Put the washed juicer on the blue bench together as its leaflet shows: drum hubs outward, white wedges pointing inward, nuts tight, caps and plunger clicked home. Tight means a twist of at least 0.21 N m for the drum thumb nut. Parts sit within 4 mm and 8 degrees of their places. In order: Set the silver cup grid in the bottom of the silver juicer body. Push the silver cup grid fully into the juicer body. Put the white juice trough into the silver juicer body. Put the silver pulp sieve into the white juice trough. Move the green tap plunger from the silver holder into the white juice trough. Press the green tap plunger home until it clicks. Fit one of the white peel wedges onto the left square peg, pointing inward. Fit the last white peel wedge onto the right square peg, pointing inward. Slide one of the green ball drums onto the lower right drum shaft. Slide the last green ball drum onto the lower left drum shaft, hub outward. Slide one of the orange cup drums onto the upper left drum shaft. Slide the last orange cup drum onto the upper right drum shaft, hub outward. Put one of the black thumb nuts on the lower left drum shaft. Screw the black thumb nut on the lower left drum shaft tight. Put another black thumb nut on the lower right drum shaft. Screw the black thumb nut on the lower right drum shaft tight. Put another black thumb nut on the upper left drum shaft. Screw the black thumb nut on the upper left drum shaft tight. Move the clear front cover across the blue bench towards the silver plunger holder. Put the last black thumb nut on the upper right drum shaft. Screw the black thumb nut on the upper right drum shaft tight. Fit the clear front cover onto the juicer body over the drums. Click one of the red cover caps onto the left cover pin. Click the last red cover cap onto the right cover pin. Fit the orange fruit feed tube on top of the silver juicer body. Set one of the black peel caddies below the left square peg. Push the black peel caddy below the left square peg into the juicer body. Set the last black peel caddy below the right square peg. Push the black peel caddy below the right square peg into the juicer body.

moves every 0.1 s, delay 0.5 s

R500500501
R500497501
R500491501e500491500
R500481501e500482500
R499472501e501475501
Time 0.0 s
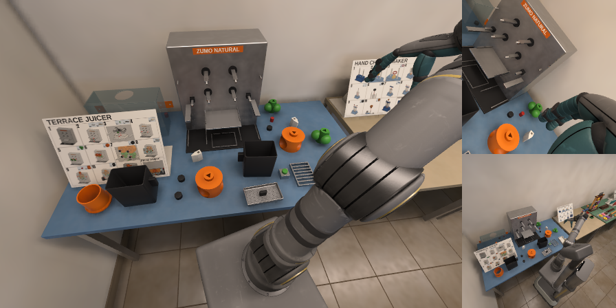C551 R584554336500600500464500593081t513490603i518589604m503590605e540550279

R499468501e503474502
R500470501e503474501
R500471501e502474501
R500474501e500473500
R500479501e496472498
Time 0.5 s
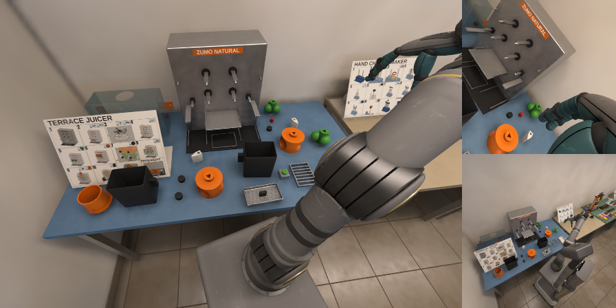C551 R584554336500600500464500593081t513490603i518589604m503590605e541550279

Re495479497
hold
hold
hold
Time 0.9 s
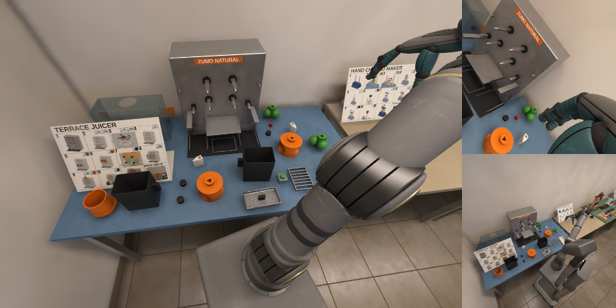C551 R584553336500600500464500593081t513490603i518589604m503590605e542550280

hold
B501501494
B504504480
B508507463
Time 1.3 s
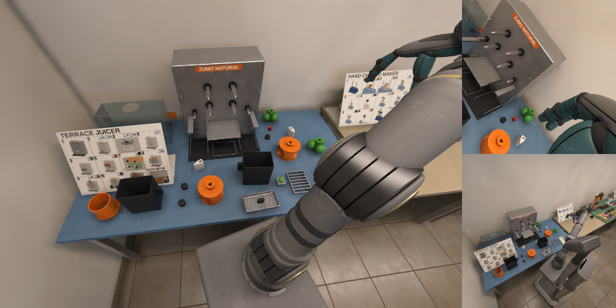C551 R584555336500600500464500593081t513490603i518589604m503590605e540550279

B510509449
R498499502 B511510443
B511510445
B510508454
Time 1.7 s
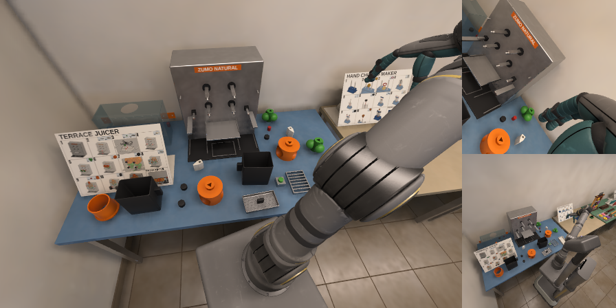C551 R584555336500600500464500593081t513490603i518589604m503590605e540550279

B506506470
B502502488
hold
hold
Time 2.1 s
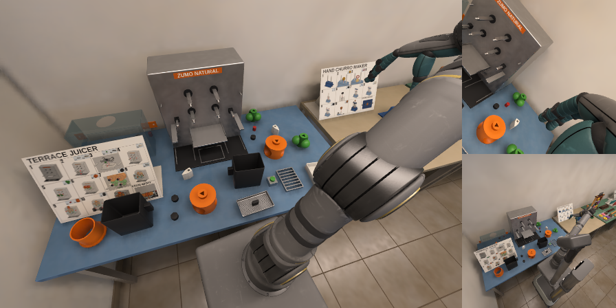C551 R584555336500600500464500593081t513490603i518589604m503590605e541550279

hold
hold
hold
hold
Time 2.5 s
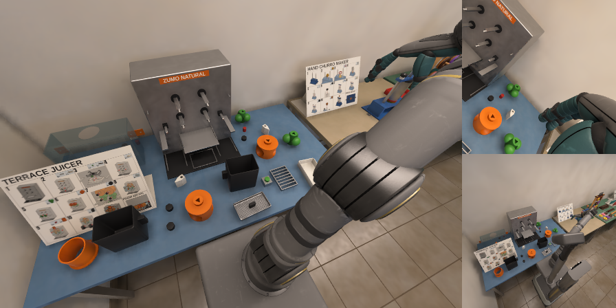C551 R584554336500600500464500593081t513490603i518589604m503590605e541550279

Rt500498500i500502499m500501500
Rt500493497i500509496m500505498
Rt499486493i500512493m500512493
Rt500483489i500518488m500516489
Rt499486489i500514489m500515488
Ri500511491m500510492
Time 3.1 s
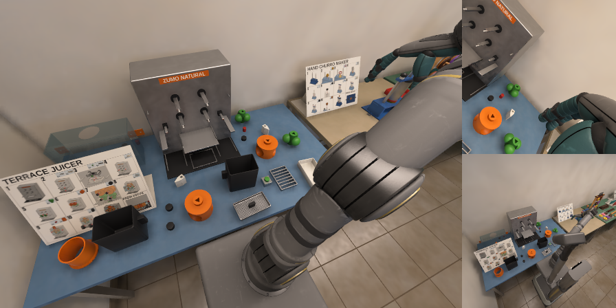C551 R584555336500600500464500593081t513490603i518589604m503590605e540550279

Ri500507493
Rt500499498i500502496
R500501501t501500500i500496502m500499501
R499518505499500502500t501506505i500488509m500493506
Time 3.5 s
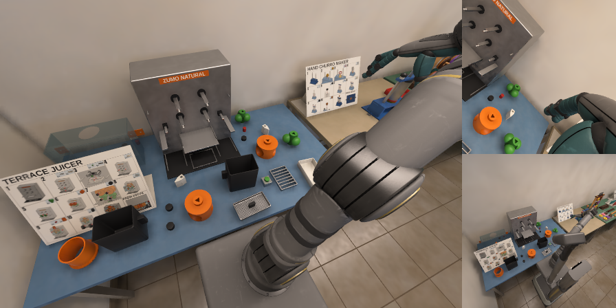C551 R584554336500600500464500593081t512474595i518602598m503603597e540550279

R498542509499500504500t501510509i500489509m500488509
R497562514498500507500t501511508i500488508m500488509
R497572517498500508500i500487508m500487508
R497576518497500508500t500505502i500487506m500487505
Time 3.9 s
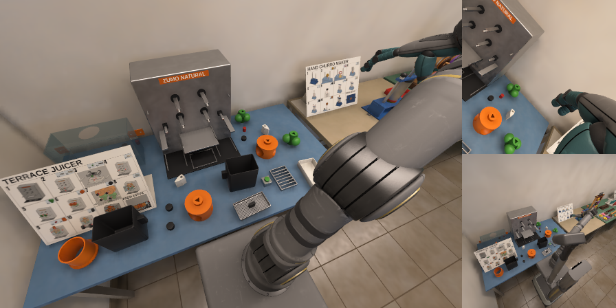C551 R584555336500600500464500593081t511469589i518610590m503610591e540550279

R496577519497500508500t500504502i500488504m500487503
R495577519497501508500t500505503i500494502m500490501
R495577520497501509500t500507504i500497501
R495577520498500508500t500507503i500498500
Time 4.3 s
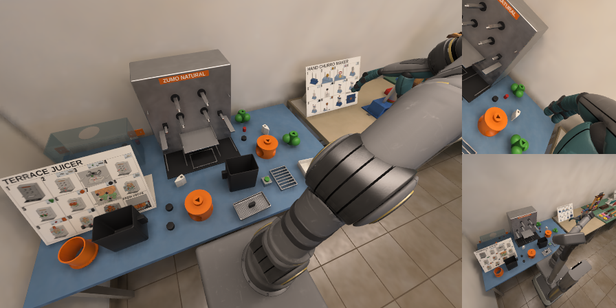C551 R583568339494600499464499593081t513479598i518596600m503598601e537549277

R496577520498500508500t500508503
R495577520498500508500t500505502
R495576520497501508500t500504501
R495577520497501508500t500504501i500498500m500499500e536520523
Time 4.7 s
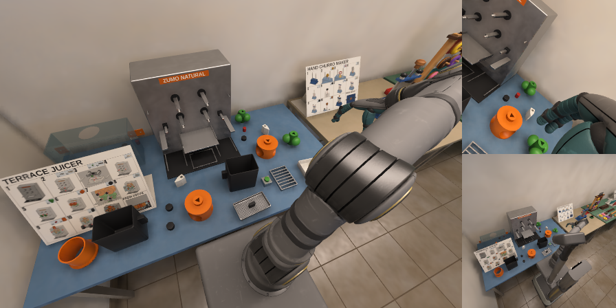C551 R582593345485599495464499593081t513485601i518584605m503583605e537549278

R494577519497501508500t500501500i500499500
R494577519498500509500t500501500i500499500
R494576519498500509500t500501500i500501500
R494577519498500509500
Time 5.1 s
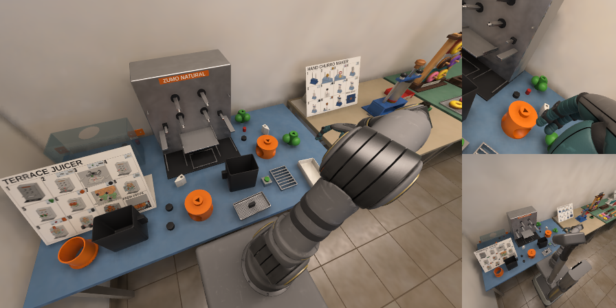C551 R580619352475597493464498593076t513493604i518582605m503582605e544552284

R493577519498501509500
R492577518497501510500
R490577516497501511500m500501500
R492560511497501509500
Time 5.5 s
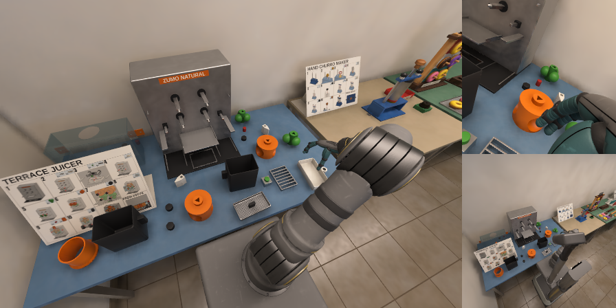C551 R578644358465593489465498594073t513496605i518581605m503581605e557559292

R494536506
hold
R499504501
hold
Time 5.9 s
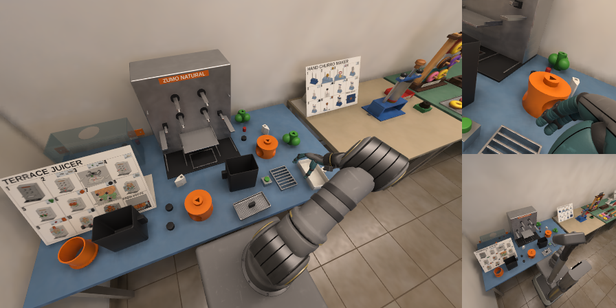C551 R575669364454588486466497594073t513496605i518582605m503581605e569575302

hold
R494510499
R487520497
R483526496
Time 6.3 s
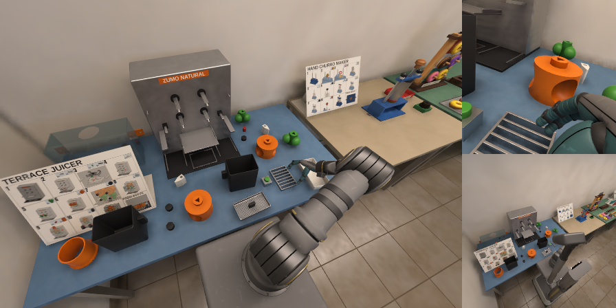C551 R573682365449585485466496594073t513496605i518582605m503582605e574588307

R483526496
R487521497
R490516497
R494510498
hold
